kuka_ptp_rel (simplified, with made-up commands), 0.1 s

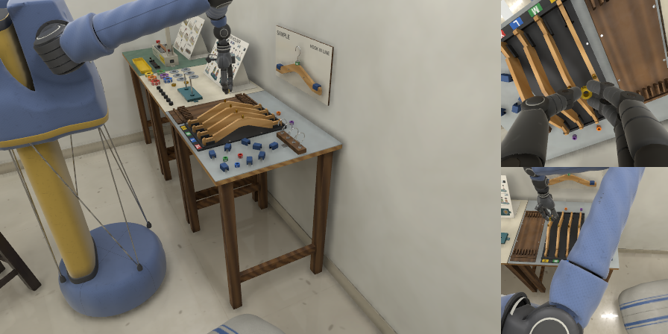R joints 110 22 -114 107 -70 13 112, 719 -37 992, 0 -1 -100, 48 88 -1, 8, tips 0 -16 175, 15 13 177, -15 16 178. Torso joints 712. Base. Camera 152 -1672 1651, 32 78 -54, 91 -40 -4

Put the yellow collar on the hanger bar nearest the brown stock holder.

PTP_REL {A1 -0.11, A2 -0.75, A3 0.11, A4 -0.16, A5 0.15, A6 0.01, A7 0.63}
GRIP(0.0)
